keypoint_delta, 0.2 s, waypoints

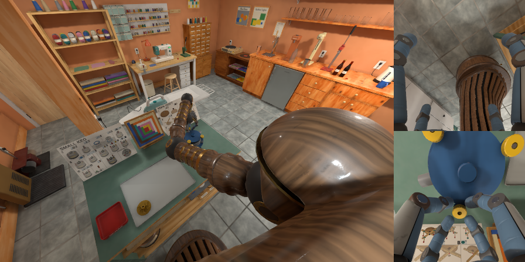R -67 781 790, 0 100 0, -99 0 12, 37, tips 0 -29 179, 29 0 178, 0 28 178, -28 0 178. L -464 925 -399, 0 100 0, -76 0 65, 195, tips 0 110 179, 110 0 179, 0 -110 179, -110 0 179. Base. Head -36 46. Camera 1791, 0 72 70, 100 0 0

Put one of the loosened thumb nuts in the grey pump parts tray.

R499499500496501474505501525t500500500i500501500m499500500r500500501 L500500500 B500500500
